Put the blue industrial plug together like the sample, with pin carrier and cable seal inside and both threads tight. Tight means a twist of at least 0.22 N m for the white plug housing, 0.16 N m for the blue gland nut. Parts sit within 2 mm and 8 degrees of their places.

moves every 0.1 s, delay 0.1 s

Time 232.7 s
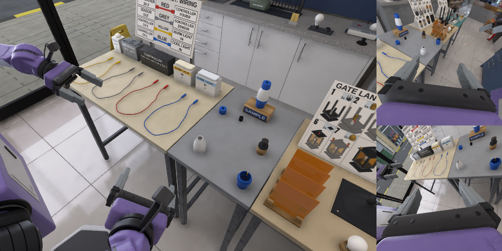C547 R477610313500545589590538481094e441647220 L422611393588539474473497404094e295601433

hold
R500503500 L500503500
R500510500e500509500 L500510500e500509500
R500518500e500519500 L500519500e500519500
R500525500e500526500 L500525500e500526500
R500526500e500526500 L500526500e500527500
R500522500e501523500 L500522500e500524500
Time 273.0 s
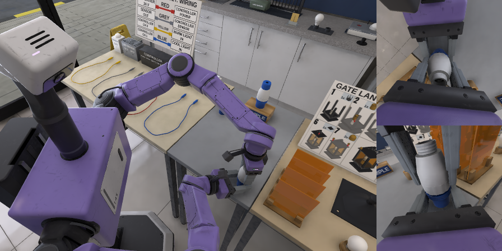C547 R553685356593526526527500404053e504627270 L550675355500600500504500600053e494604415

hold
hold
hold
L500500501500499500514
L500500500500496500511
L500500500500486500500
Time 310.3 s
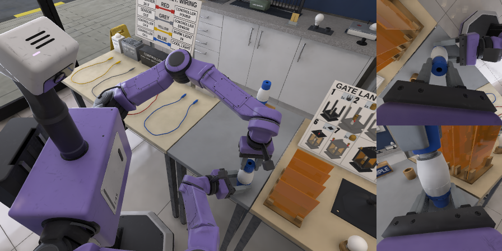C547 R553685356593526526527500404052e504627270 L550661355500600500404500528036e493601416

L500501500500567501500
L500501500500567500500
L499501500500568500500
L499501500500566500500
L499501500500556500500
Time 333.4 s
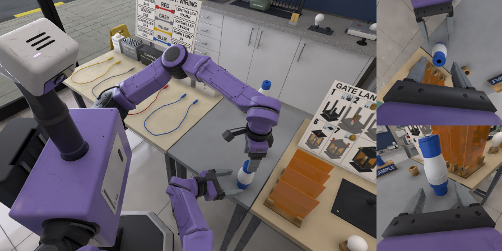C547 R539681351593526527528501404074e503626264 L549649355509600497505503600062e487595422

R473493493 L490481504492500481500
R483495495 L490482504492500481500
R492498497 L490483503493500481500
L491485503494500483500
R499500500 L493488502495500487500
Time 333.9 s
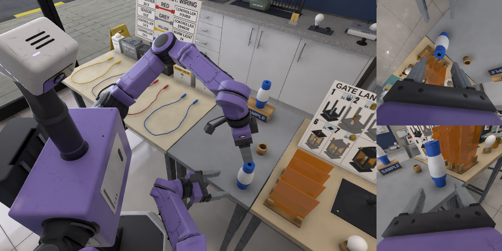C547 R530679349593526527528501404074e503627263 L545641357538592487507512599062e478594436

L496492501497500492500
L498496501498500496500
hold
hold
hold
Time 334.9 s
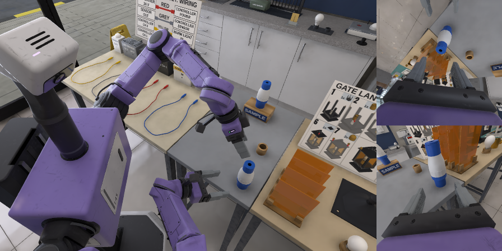C547 R530679349593526527527501404074e503627263 L543638357547587483508515598062e476595440

hold
hold
hold
hold
hold
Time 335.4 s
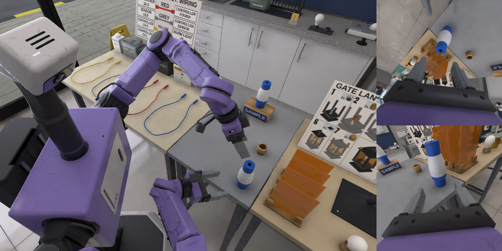C547 R530679349593526527527501404074e503627263 L543638357547587483508515598062e476595440

done
